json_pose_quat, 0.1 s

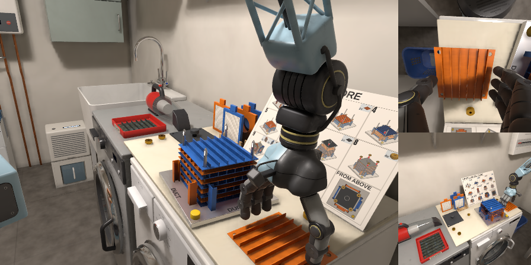R 509 -383 56, 0 1 -100, 34 94 1, 122, tips 0 -74 176, 30 72 178, 0 72 178, -30 71 178. Base. Camera 92 -519 402, 71 60 -36, 65 -76 3
{"arm": {"position": [0.509, -0.383, 0.056], "rotation": [0.001, 0.171, 0.985, 0.004], "gripper": 0.122, "thumb": [0.000, -0.074, 0.176], "index": [0.030, 0.072, 0.178], "middle": [0.000, 0.072, 0.178], "ring": [-0.030, 0.071, 0.178]}, "base": [0.000, 0.000, 0.000]}

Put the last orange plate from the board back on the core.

{"arm": {"position": [0.510, -0.383, 0.037], "rotation": [0.001, 0.169, 0.986, 0.004], "ring": [-0.030, 0.072, 0.178]}}
